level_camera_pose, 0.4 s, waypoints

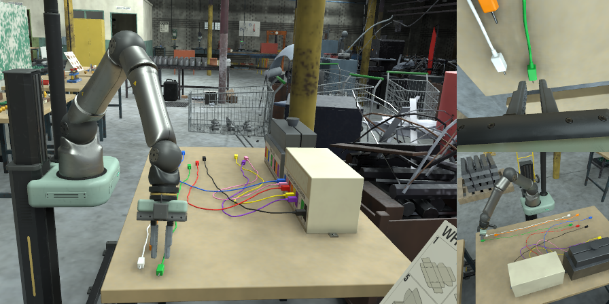R -139 485 856, 0 92 -39, 100 0 0, 19. Base. Camera 533, 1 27 96, 100 -3 0
R465621464500592461600500500019 B500500500

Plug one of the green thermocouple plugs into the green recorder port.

R465628464500592461600500501019
